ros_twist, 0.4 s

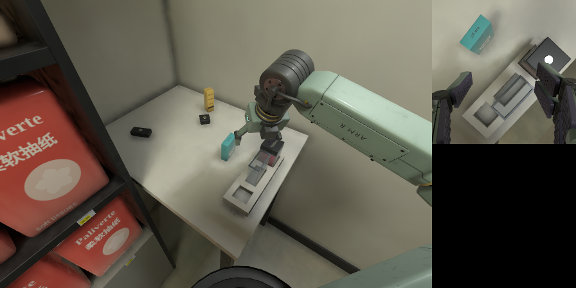R 654 49 148, 33 15 -93, 42 -91 0, 84. Base. Head 18 45. Camera 233 25 531, 68 22 -70, 31 -95 0

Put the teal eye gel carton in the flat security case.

twist: {linear: {x: 0.031, y: 0.045, z: -0.009}, angular: {x: -0.03, y: 0.19, z: -1.34}}
gripper: {position: 0.084}
cmd_vel: {linear: {x: 0.000, y: 0.000}, angular: {z: 0.000}}
head: {pan: 0.00, tilt: 0.00}
